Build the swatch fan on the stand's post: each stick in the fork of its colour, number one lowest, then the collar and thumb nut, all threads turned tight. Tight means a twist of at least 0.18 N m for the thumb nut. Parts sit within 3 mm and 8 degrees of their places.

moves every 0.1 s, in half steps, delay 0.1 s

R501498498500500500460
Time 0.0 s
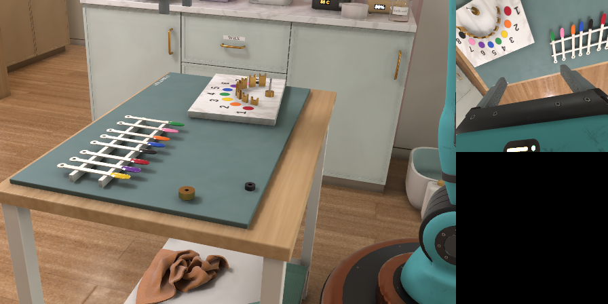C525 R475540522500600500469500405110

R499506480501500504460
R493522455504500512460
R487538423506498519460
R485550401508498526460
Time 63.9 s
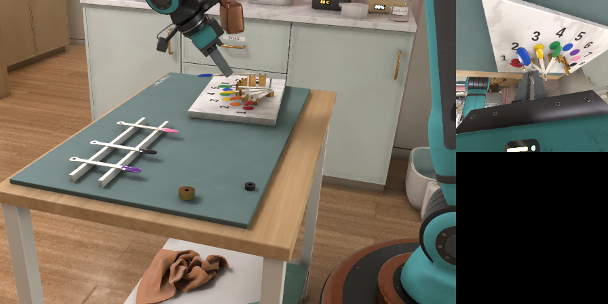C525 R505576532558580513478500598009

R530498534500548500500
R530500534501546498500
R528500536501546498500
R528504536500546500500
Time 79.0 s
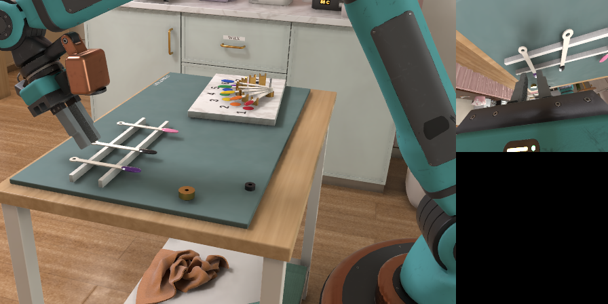C525 R445587447554582482532500595019

hold
hold
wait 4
R503496503
hold
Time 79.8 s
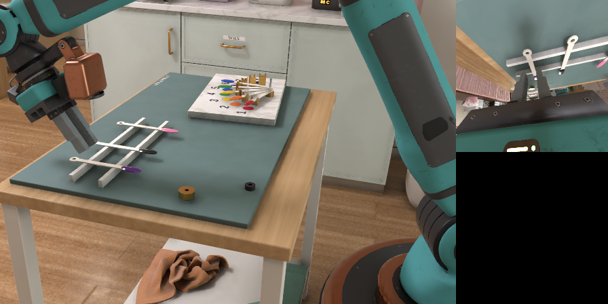C525 R444588446555582485527500596019

hold
hold
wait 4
R516504497
R531510492
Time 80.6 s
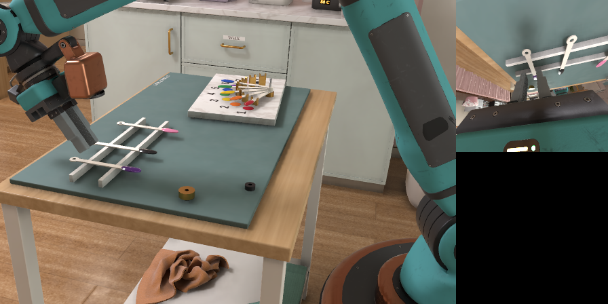C525 R444588446555582485527500596019

R546518489
R551522489
R539528491
R523528496
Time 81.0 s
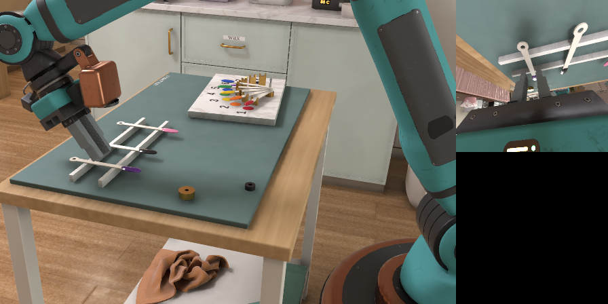C525 R452592444555582485527500596019

R509520499
R504508501
hold
R504496501499500502495
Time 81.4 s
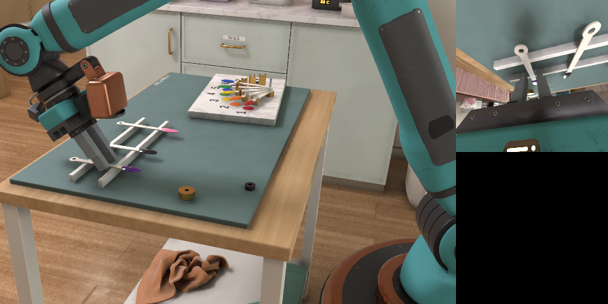C525 R453595444555582485527500596019

hold
R502498501500500500495
hold
R502498501500500500497
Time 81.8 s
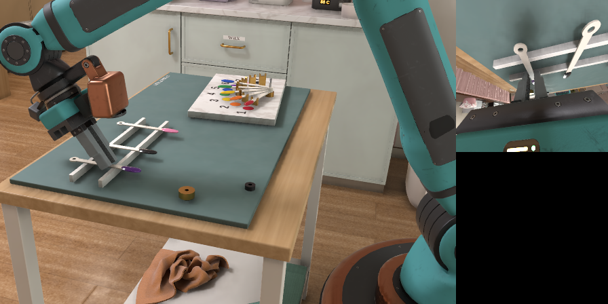C525 R453595444555582484527500596010

R502496501
hold
hold
R502498501500500500497
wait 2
R504476501500504500500
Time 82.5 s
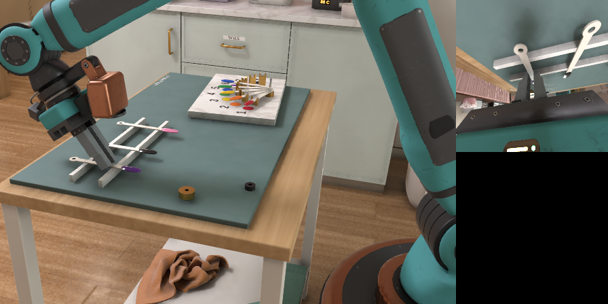C525 R453595444555582484527500596009

R505454504500512500500
R508438507500524500500
R510438512500536500500
R513446517498544499500
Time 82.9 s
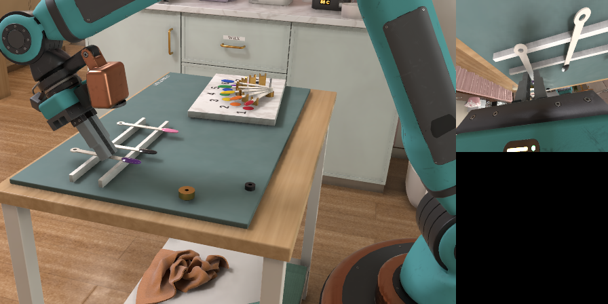C525 R454588444553582480535500593009

R516450521498548499500
R519458524498548499500
R520464528500548500500
R522472533499548502500
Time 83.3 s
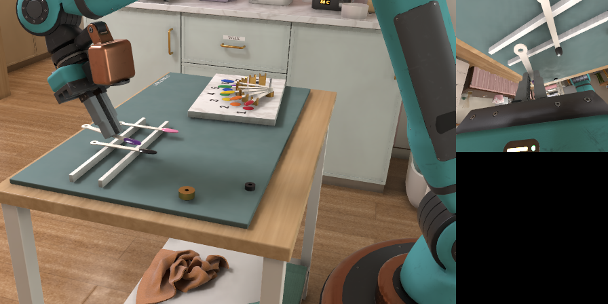C525 R456580448546582466560500580009

R523478536499548502500
R527484542499548502500
R529490544500548500500
R530494547500548500500
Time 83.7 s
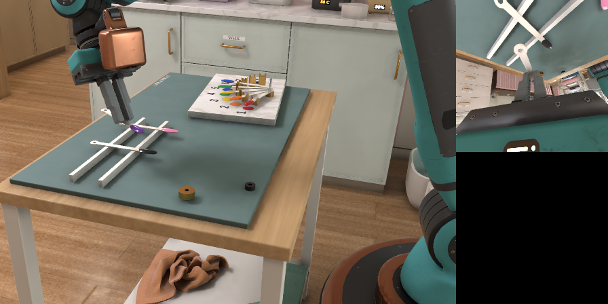C525 R460577454534582454580501560009

R529498549500548500500
R531498550500548500500
R530498551500548500500
R530496551500548500500
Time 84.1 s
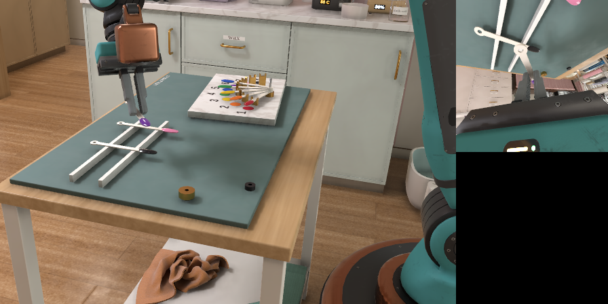C525 R465577462520582446594500534009

R530498551500548500500
R528498551500548500500
R528498551500548500500
R530498551500546500500
